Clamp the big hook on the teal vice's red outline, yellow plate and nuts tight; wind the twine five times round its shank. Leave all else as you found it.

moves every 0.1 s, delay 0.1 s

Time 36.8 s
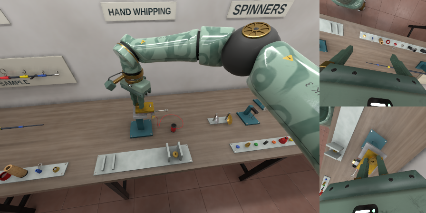C545 R476585341500600500434500576024e541519311 L381561286500600499401500487110e360529222 E492545

R500500500500561500500
R500500500500561500500
R500500500500561500500
R501500499500561500500
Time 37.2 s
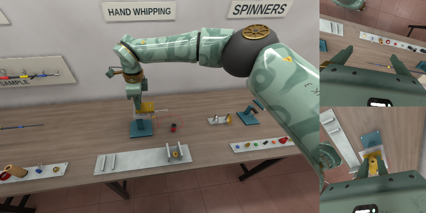C545 R476585341500600500507500600024e541520312 L381561286500600499401500487110e359529222 E492545

R501500499500561499500
R500500499500561499500
R500500499500561500500
R500500499500562500500
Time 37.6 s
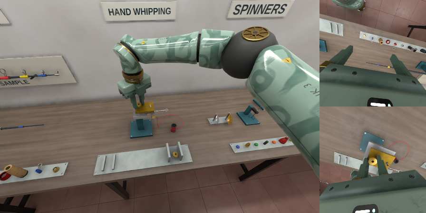C545 R476585341500600500582500557024e541521312 L381561286500600499401500487110e360529222 E492545

R500500499500561500500
R500500499500561500500e501507502
R500500499500561499500
R500500499500561500500
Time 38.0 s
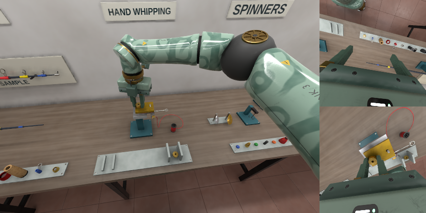C545 R476585341500600500596500471024e542523312 L381560286500600499401500487110e359529222 E492545

R500500499500561500500
R500500499500561500500
R500500499500561500500
R500500499500561500500
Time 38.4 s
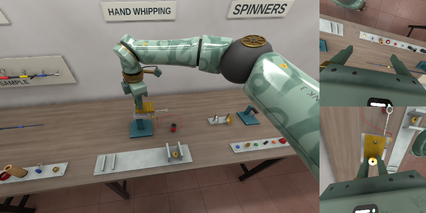C545 R476585341500600500527500404024e543525313 L381560286500600499401500487110e359529222 E492545

R500500499500561500500
R500500499500557500510
R500500499500536500500
R500500500500514500500
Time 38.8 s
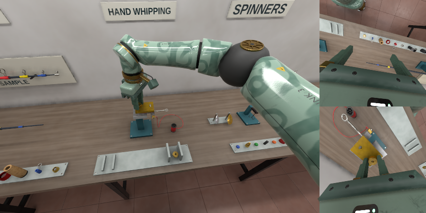C545 R476585341500600500453500412034e543527313 L381560286500600499401500487110e360529222 E492545

hold
R500499500500496500500
R500499499500475500500
R500499499500452500500
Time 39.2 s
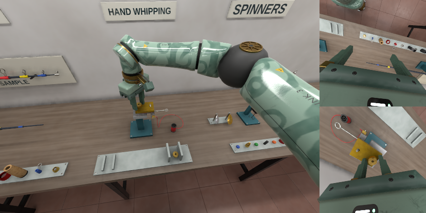C545 R476585341500600500444500417034e543527313 L381560286500600499401500487110e360529222 E492545

R501499499500441500500
R500498500500440500500
R501499500500439500500
R500499499500438500500
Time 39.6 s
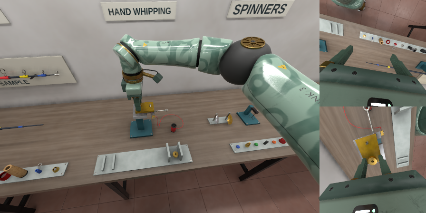C545 R476585341500600500529500404034e542524312 L381560286500600499401500487110e360529222 E492545

R500500499500439500500
R500499500500439500500
R501499500500439500500
R501499500500439500500
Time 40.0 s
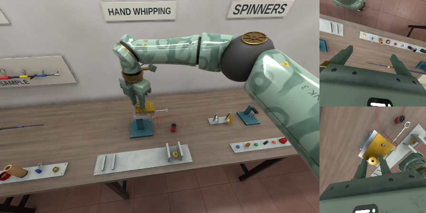C545 R476585341500600500588500453034e542523312 L381560286500600499401500487110e360529222 E492545

R500499500500439500500
R500499500500438500500
R500499499500439500500
R500500499500439500500
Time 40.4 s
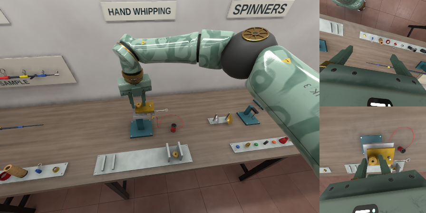C545 R476585341500600500592500540034e541521312 L381560286500600499401500487110e360529222 E492545

R500500500499439500500
R500499500499439500500
R500499499500439501500
R501500499500439501500
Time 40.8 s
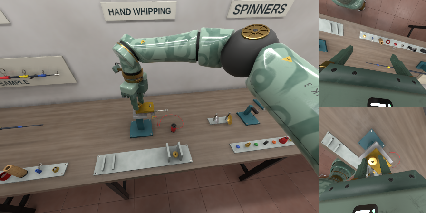C545 R476585341500600500527500596034e541520311 L381560286500600499401500487110e360529222 E492545

R501499500500439500500
R500499500500439500500
R500499499500438500500
R500500499500439500500
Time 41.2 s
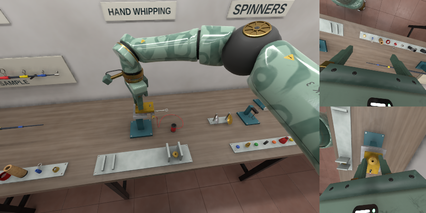C545 R476585341500600500441500581034e541518311 L381560286500600499401500487110e360529222 E492545

R500500500500439500500
R500500500500439500500
R500499500500439500500
R501499499500443500500
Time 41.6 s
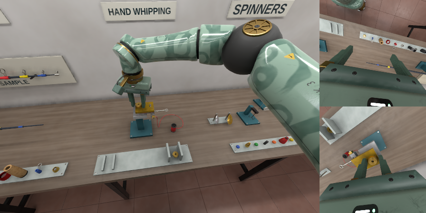C545 R476585341500600500400500505034e541518311 L381560286500600499401500487110e360529222 E492545

R501499499500463500500
R500499500500486500500
hold
hold
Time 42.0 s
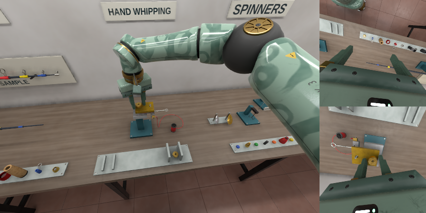C545 R476585341500600500412500452034e541517311 L381560286500600499401500487110e360529222 E492545

R501500499500500500466
hold
hold
hold
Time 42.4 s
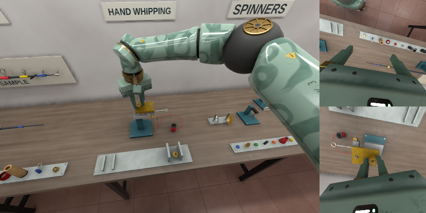C545 R476585341500600500413500451023e541517311 L381560286500600499401500487110e360529222 E492545

R500499500500504500500
R500499500500525500500
R500499500500548500500
R500499500500559500500
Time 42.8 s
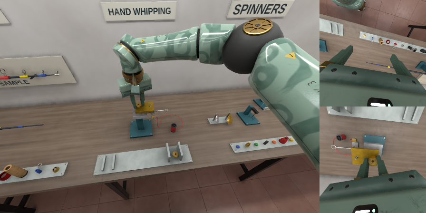C545 R476585341500600500403500474023e541518311 L381560286500600499401500487110e360529222 E492545

R500499500500561500500
R500499500500561500500
R500500500500561500500
R500500500500562500500
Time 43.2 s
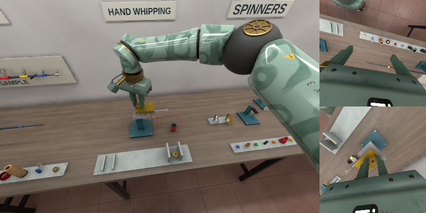C545 R476585341500600500413500549023e541518311 L381560286500600499401500487110e360529222 E492545

R500500500500562500500e501504501
R500500500500561500500
R500500500500561500500
R500500499500561500500
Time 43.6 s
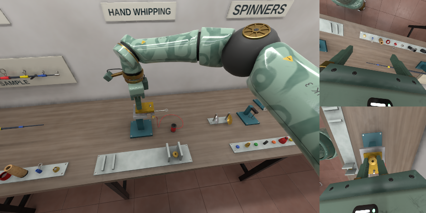C545 R476586341500600500495500600023e541520312 L381561286500600499401500487110e359529222 E492545

R500500499500562500500
R500500499500561500500
R500500499500561500500
R500500499500561500500
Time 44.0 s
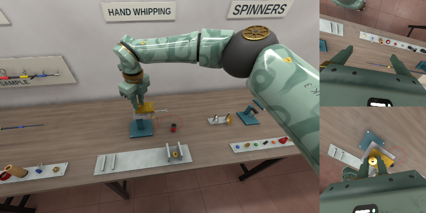C545 R476586341500600500568500574023e541520312 L381561286500600499401500487110e359529222 E492545

R500500499500561500500
R500500499500561500500e501508502
R500500499500561500500
R500500499500562500500
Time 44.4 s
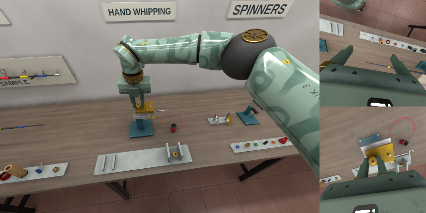C545 R476586341500600500600500494023e542522312 L381561286500600499401500487110e360529222 E492545

R500500499499562500500
R500500499500561500500
R500500499500561500500
R500500499500561500500
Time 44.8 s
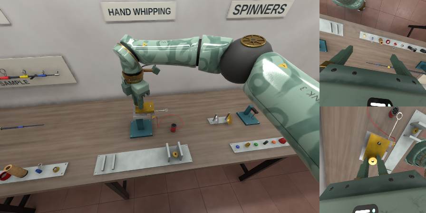C545 R476585341500600500557500418023e542525313 L381561286500600499401500487110e359529222 E492545

R500500499500561500500
R500500499500561500500
R500500499500557500511
R500500499500536500500
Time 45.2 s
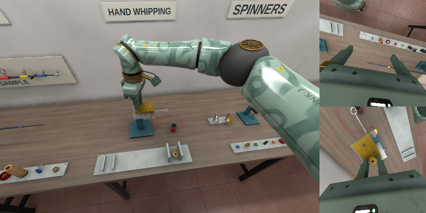C545 R476585341500600500471500404023e542527313 L381561286500600499401500487110e360529222 E492545

hold
hold
R500499500500496500500
R500499500500475500500
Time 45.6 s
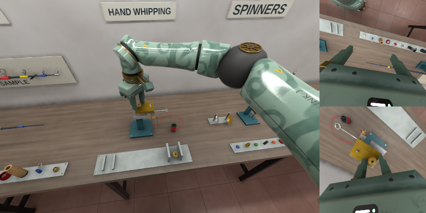C545 R476586341500600500442500418034e543528313 L381561286500600499401500487110e360529222 E492545

R500499500500452501500
R500499499500441501500
R501499499500440500500
R500499500500439500500
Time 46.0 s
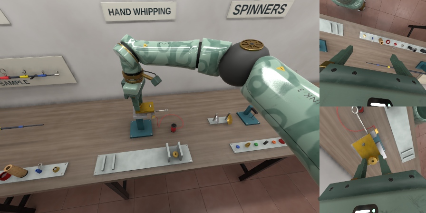C545 R476585341500600500496500400034e543526313 L381561286500600499401500487110e360529222 E492545

R500499500500438500500
R500500500500438500500
R501500499500439500500
R501499500500439501500
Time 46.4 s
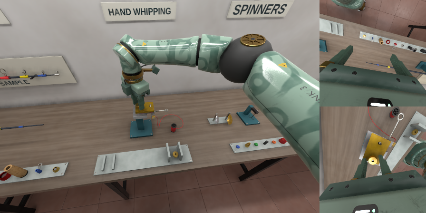C545 R476586341500600500576499435034e542524312 L381561286500600499401500487110e360529222 E492545

R501499500500439501500
R500499499500439500500
R500500499500439500500
R500499500500439500500
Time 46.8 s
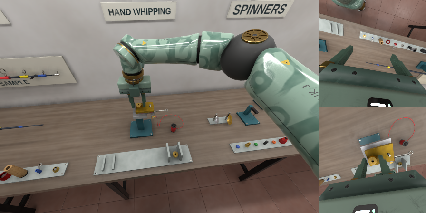C545 R476586341500600500598500518034e542522312 L381561286500600499401500487110e359529222 E492545

R500499500500439501500
R500499500500439501500
R500500500500439500500
R500499499500439500500
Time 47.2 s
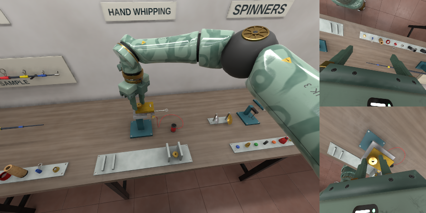C545 R476585341500600500548500588034e541520312 L381561286500600499401500487110e360529222 E492545

R500499499500439500500
R501499500500438500500
R501500500500439500500
R500500499500439501500
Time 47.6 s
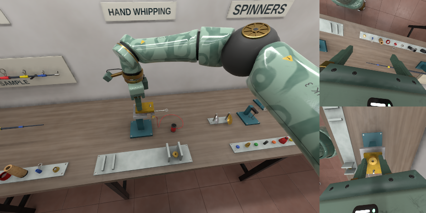C545 R476585341500600500460500592034e541519311 L381561286500600499401500487110e360529222 E492545

R500499499500439500500
R500499500500439500500
R500500500500439500500
R500500499500439500500
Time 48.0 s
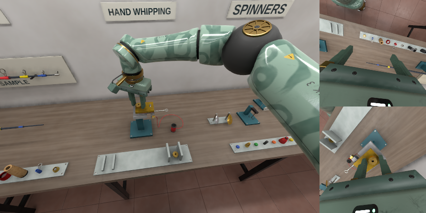C545 R476585341500600500404500526034e541518311 L381561286500600499401500487110e360529222 E492545

R501499499500443500500
R500499499500464500500
R500499500500487500500
R500499500500498500500
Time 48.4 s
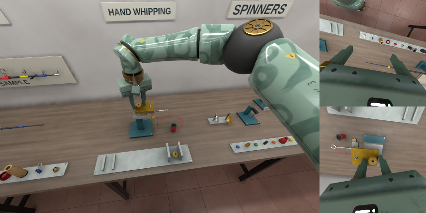C545 R476585341500600500412500453034e541518311 L381561286500600499401500487110e360529222 E492545

hold
R501500500500500500466
hold
hold
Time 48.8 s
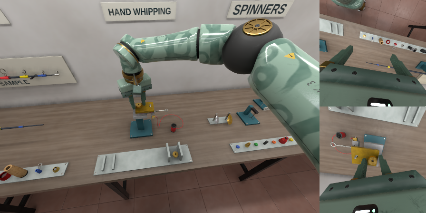C545 R476585341500600500413500451022e541518311 L381561286500600499401500487110e360529222 E492545

hold
R500499499500505500500
R500500499500525500500
R500500499500547500500
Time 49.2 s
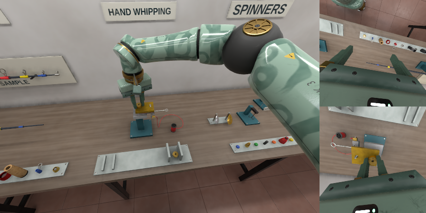C545 R476585341500600500409500458022e541518311 L381561286500600499401500487110e360529222 E492545

R500500499500559500500
R500500499500561500500
R500500499500561500500
R500500499500561500500
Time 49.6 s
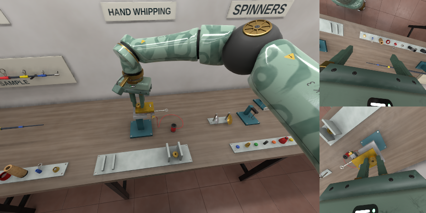C545 R476585341500600500404500529022e541518311 L381561286500600499401500487110e359529222 E492545

R500500499500561500500
R500500499500561500500
R500500499500562500500
R500500499500562500500
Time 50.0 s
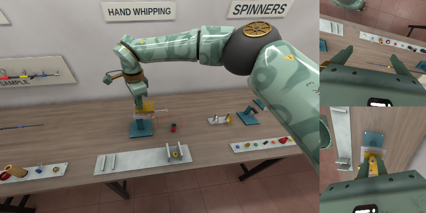C545 R476586341500600500463500593022e541519311 L381561286500600499401500487110e359529222 E492545

R500500499500561500500e500506502
R500500499500561500500
R500500500500562500500
R500500500500561500500
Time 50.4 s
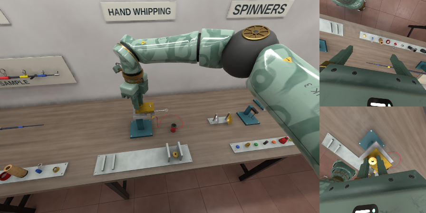C545 R476586341500600500550500587022e541520312 L381561286500600499401500487110e359529222 E492545

R500500500500561500500
R500500500500561500500
R500500500500561500500
R500500500500562500500
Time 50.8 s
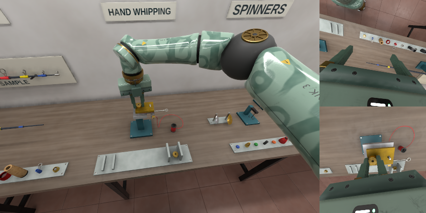C545 R476586341500600500599500516022e542522312 L381561286500600499401500487110e360529222 E492545

R500500500500562500500
R500500499500561500500
R500500499500561500500
R500500499500561500500
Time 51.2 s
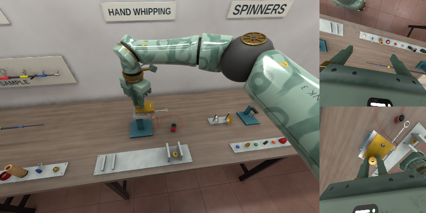C545 R476586341500600500574500433022e542523312 L381561286500600499401500487110e360529222 E492545

R500500499500561500500
R500500499500561500500
R500500499500561500500
R500500499500557500512
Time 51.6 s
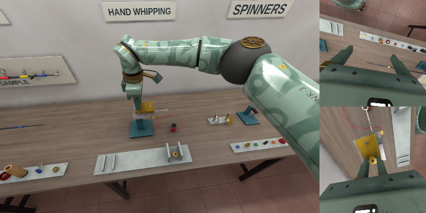C545 R476586341500600500483500402022e543526313 L381561286500600499401500487110e360529222 E492545

R500500499500537500500
hold
R501499500500502500500
R501499500500496500500
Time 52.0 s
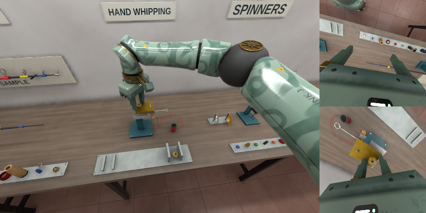C545 R476586341500600500442500418034e543527313 L381561286500600499401500487110e360529222 E492545

R500499500500475500500
R500499500500452500500
R500499499500441500500
R500499499500439500500
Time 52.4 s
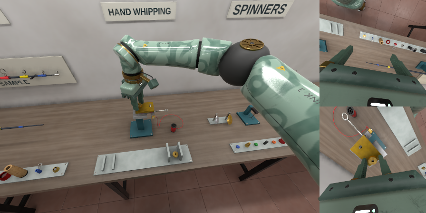C545 R476586341500600500474500404034e542526313 L381561286500600499401500487110e360529222 E492545

R500499500500439500500
R501499500500438500500
R500499500500438500500
R500499499500439500500
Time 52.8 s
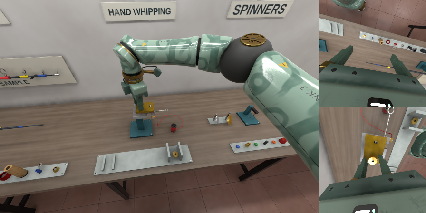C545 R476585341500600500559500420034e542523312 L381561286500600499401500487110e360529222 E492545

R500499499500439500500
R501500499500440500500
R501500500500440501500
R500499500500439501500
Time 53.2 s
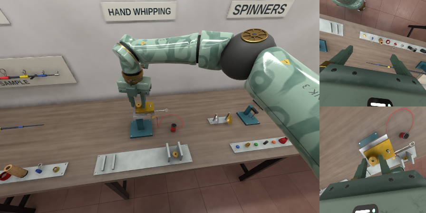C545 R476586341501600500600499496034e541521312 L381561286500600499401500487110e360529222 E492545

R500499500500439500500
R500499500500438500500
R500499500500439500500
R500499499500439500500
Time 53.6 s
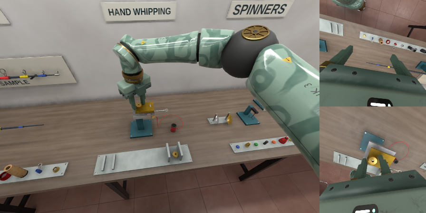C545 R476585341500600500566500575034e541520312 L381561286500600499401500487110e360529222 E492545

R500500499500439500500
R501500500500439500500
R501499500500439500500
R500499499500439500500
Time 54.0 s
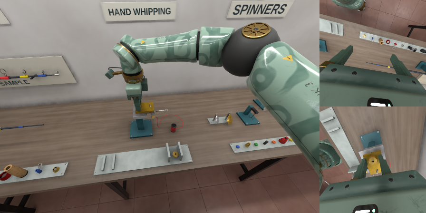C545 R476586341500600500482500598034e541519311 L381561286500600499401500487110e360529222 E492545

R500499499500439500500
R500500500500439500500
R500500500499438500500
R500500499499439500500
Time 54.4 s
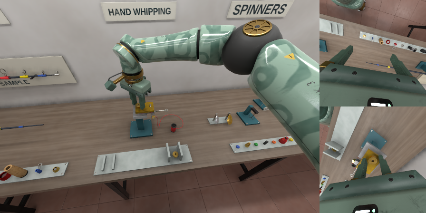C545 R476585341500600500412500547034e541518311 L381561286500600499401500487110e360529222 E492545

R500499499500439500500
R501499500500443500500
R501499500500464500500
R500499500500486500500
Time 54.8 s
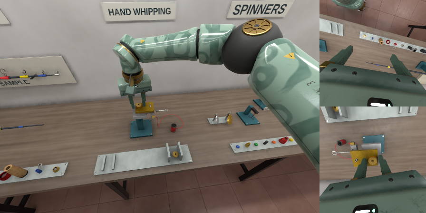C545 R476585341500600500407500463034e540518311 L381561286500600499401500487110e360529222 E492545

hold
hold
R501500499500501500466
hold
